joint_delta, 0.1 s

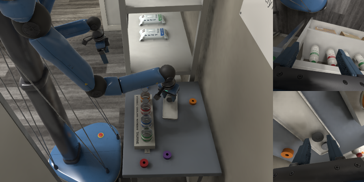R joints -11 17 78 11 -85 -45, 563 -77 36, 14 22 -97, -83 56 0, 41. L joints 7 -41 140 1 -91 -7, 222 229 93, 15 0 -99, 0 100 0, 94. Torso joints 833. Base. Camera 390 -888 962, 0 68 -73, 100 -5 -4

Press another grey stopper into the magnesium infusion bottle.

R501499488500513497500 B500500500
